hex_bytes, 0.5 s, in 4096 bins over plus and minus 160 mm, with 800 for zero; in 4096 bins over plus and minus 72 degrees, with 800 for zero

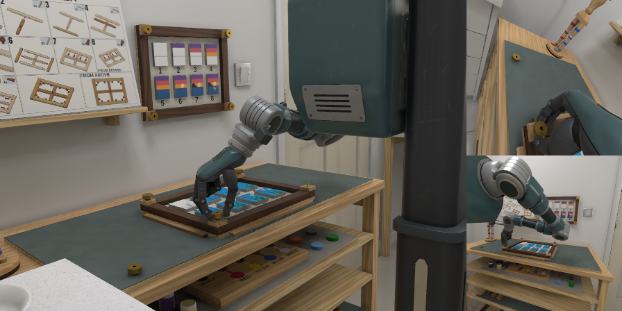R -45 290 877, 0 100 0, -99 0 -15, 18, tips 14 30 124, 24 63 126, 6 61 125, -10 43 56, -22 42 51. Base. Camera 357, -1 19 98, 100 4 0

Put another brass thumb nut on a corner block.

7FD7FA7F8808800C9BF95800800800800800800800800800800800800800800800800800800
